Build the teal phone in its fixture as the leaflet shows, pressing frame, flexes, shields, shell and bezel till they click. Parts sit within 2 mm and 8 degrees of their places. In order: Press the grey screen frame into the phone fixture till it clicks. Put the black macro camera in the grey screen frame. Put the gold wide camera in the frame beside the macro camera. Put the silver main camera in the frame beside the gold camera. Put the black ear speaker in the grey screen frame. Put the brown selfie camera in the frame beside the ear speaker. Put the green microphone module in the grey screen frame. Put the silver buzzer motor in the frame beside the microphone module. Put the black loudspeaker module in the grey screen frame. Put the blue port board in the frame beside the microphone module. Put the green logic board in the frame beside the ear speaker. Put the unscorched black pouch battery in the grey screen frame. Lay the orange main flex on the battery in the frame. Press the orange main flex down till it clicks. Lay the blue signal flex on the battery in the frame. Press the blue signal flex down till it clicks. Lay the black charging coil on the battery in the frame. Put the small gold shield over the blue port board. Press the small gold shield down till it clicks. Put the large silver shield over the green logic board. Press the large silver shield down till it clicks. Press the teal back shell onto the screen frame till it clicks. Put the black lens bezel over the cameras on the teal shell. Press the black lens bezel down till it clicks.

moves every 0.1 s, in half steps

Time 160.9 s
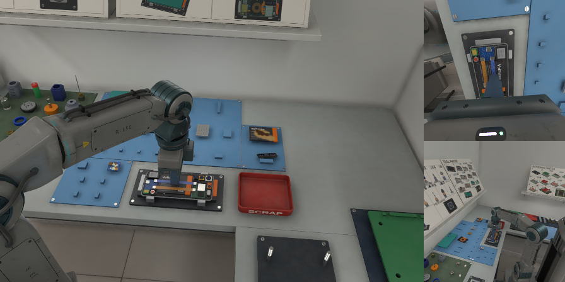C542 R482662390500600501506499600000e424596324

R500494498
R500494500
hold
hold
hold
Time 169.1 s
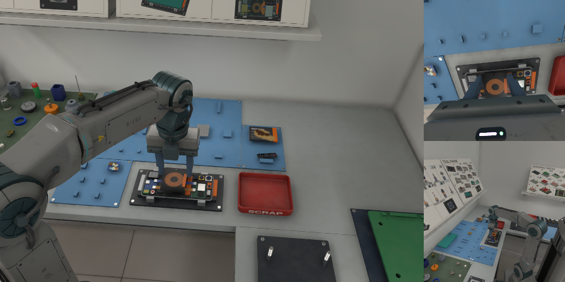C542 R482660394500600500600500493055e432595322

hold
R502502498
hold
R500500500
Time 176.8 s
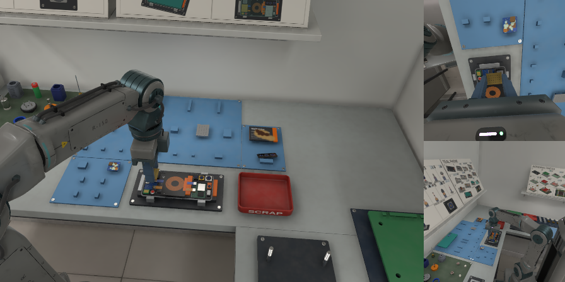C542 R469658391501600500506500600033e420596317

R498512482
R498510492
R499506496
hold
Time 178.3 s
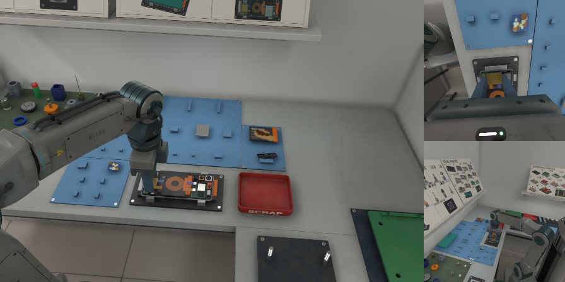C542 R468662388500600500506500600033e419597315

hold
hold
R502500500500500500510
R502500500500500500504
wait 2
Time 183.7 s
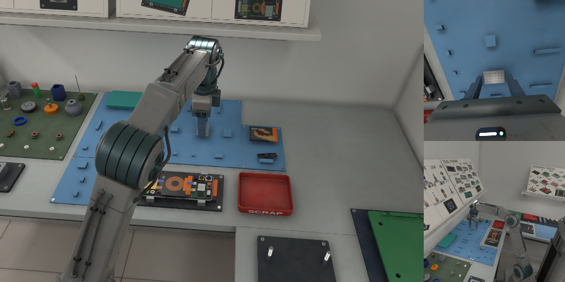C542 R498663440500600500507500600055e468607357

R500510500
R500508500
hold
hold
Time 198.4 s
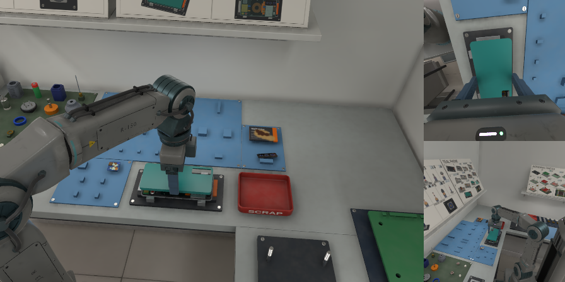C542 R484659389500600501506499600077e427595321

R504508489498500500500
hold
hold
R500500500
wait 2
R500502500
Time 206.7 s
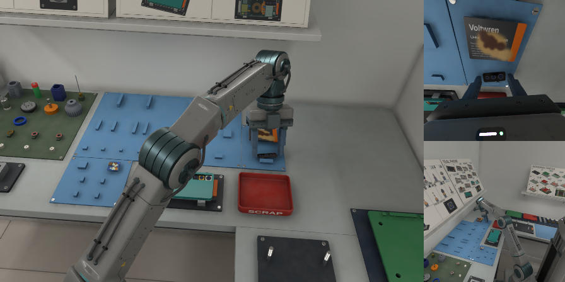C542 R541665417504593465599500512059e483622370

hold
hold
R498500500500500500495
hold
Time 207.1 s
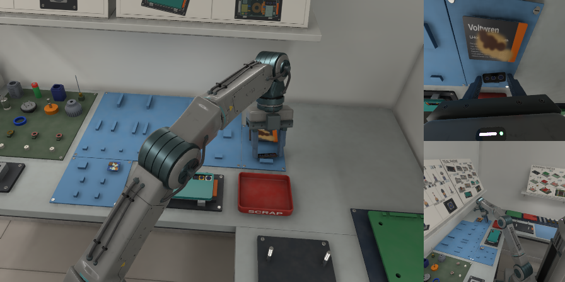C542 R541666417504593465599500512057e483622370

hold
hold
R500500500500500500497
hold
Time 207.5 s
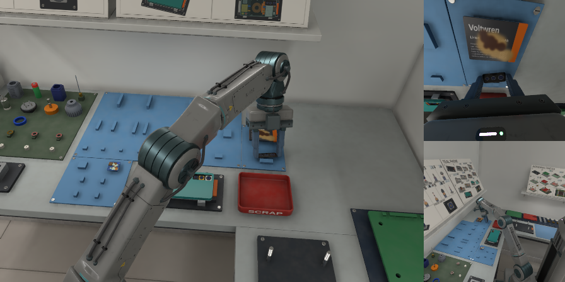C542 R541666417504593465599500512052e483622370

R500500500500500500495
hold
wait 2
R500478500
R500460498
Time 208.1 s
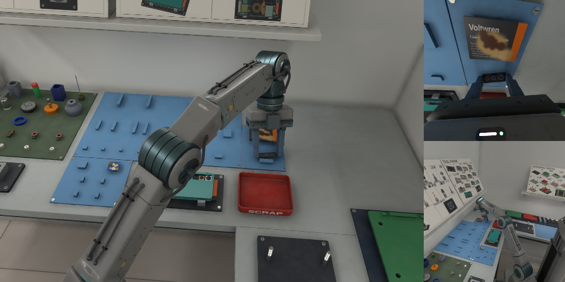C542 R541664417504593464599500512051e483622370

R495462495502502500500
R488478492504502499500
R474486485506504499500
R458492479510506500500
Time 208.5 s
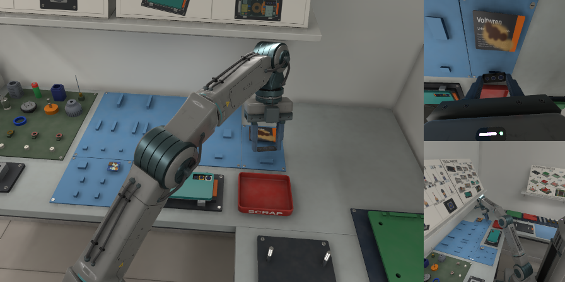C542 R538658415504594467599499511051e481619368

R442494468514508499500
R429494458515508501500
R420484452515508501500
R416474453515508501500
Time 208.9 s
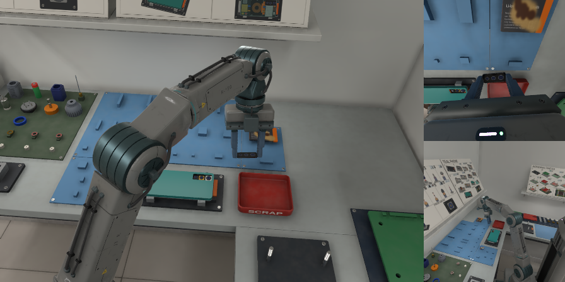C542 R524657407503597477600498505051e467605352

R416482453515508501500
R420500454515508501500
R429512458515510503500
R439514464515510503500
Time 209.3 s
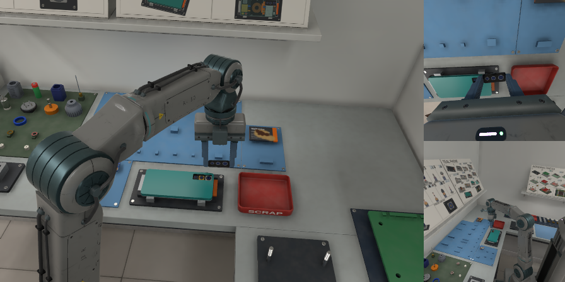C542 R506656397502599488600498498051e450597336

R456516475513506501500
R467516483508504500500
R482514492506504501500
R491510496
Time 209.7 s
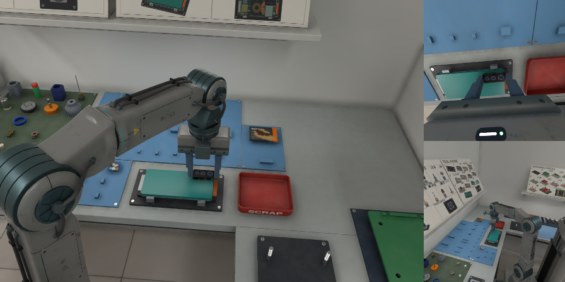C542 R499659393501600495600499494051e442595328

R498506498
hold
hold
hold
R500502500
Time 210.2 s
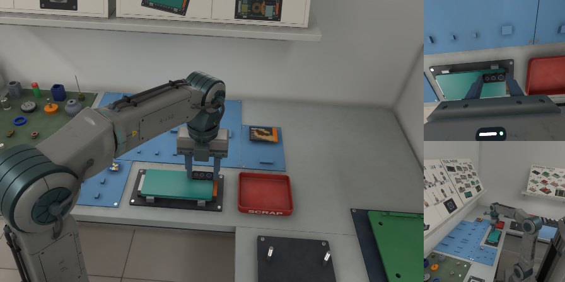C542 R499660393501600495600499494051e442595328

hold
R500504500
R500504500
R500504500
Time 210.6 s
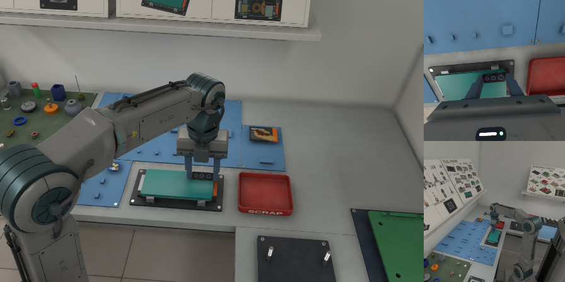C542 R498661393500600495600499494051e442595328

R500504500
hold
hold
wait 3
R500502500500500500510
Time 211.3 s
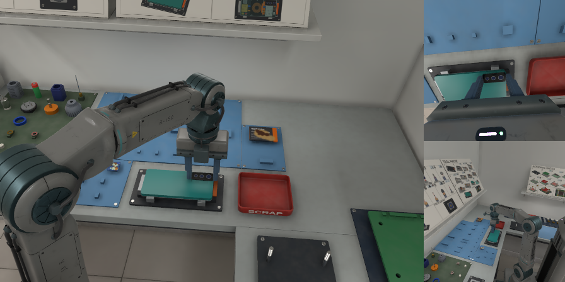C542 R498661393501600495600499494051e442595328

R500502500500500500505
hold
hold
R500496500
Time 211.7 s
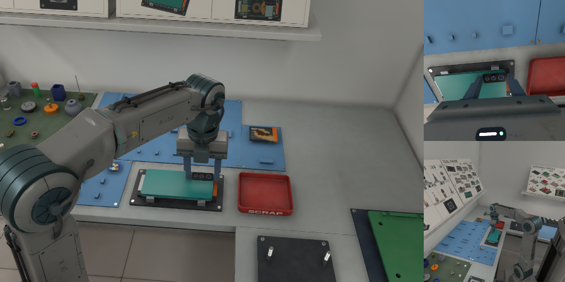C542 R498661393501600495600499494056e442595328

R500490500
R500490500504500501500
R500496502508500500500
R500500502508500500500
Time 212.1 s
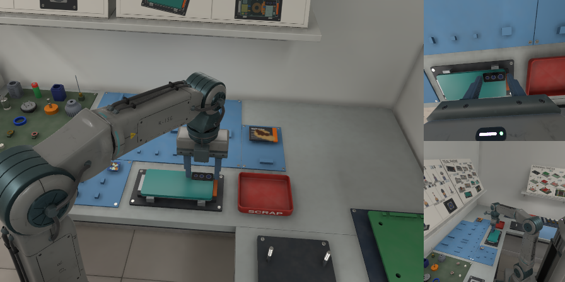C542 R498660393500600499600500494056e441595327

R500500500
hold
hold
R500500500500500500460
R500500500500500500460
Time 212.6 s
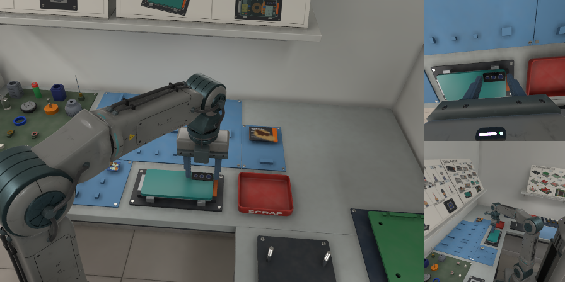C542 R498660393500600500600500494056e440595327

R500500500500500500464
hold
hold
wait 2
R500504500
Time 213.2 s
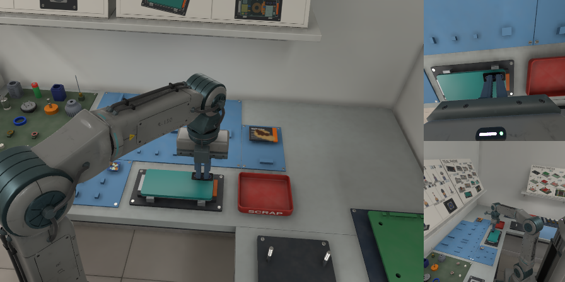C542 R498660393500600500600500494008e440595327

R500508500
R500510500
R500512500
R500516500
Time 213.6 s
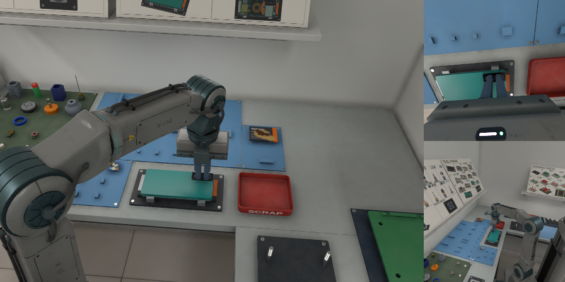C542 R498661393500600500600500494008e440595327

R500518500
hold
R500514500
R500510500
R500504500
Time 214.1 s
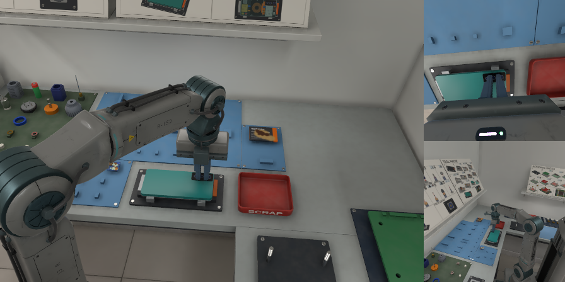C542 R498661393500600500600500494008e440595327

R500496500
R500494500
R500494500
hold
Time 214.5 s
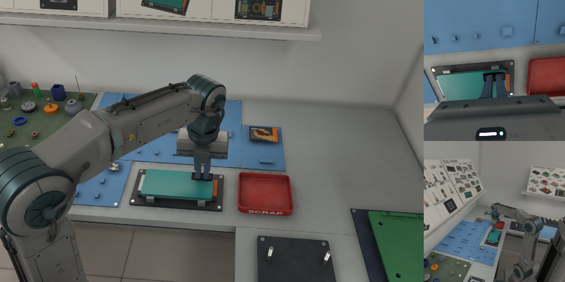C542 R498660393500600500600500494008e440595327

hold
hold
R500490500
R500476500
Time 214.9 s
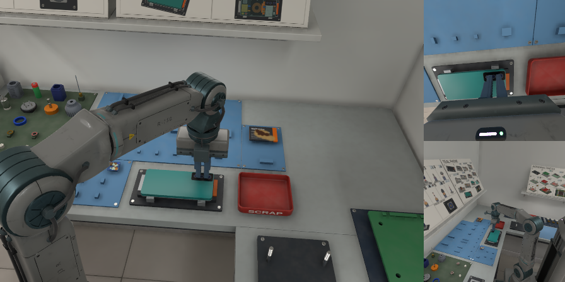C542 R498659393500600500600500494008e440595327

R495462497
R488452492500500500540
R477446487500500500540
R472448484500500500540
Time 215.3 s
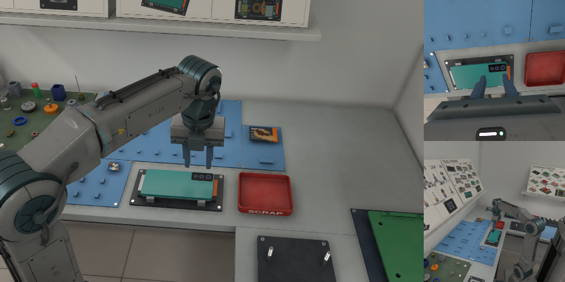C542 R495648391500600500600500494048e438595325

R472460484500500500540
R479474488500500500532
R486486493
R493492495
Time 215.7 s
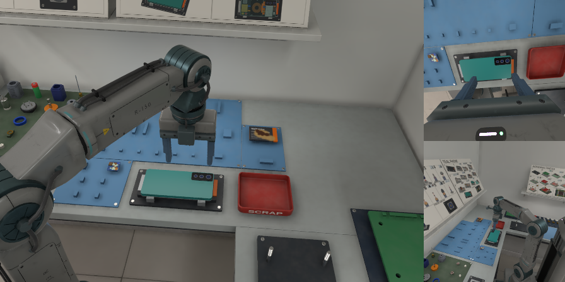C542 R491643389500600501600500494080e435595321

hold
hold
hold
hold
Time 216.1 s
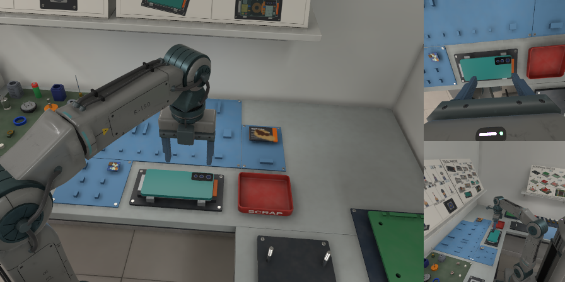C542 R491642389500600500600500494080e434595321

hold
hold
hold
hold
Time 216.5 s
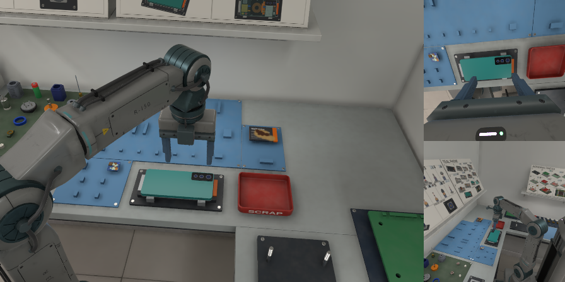C542 R491642389500600500600500494080e434595321

done
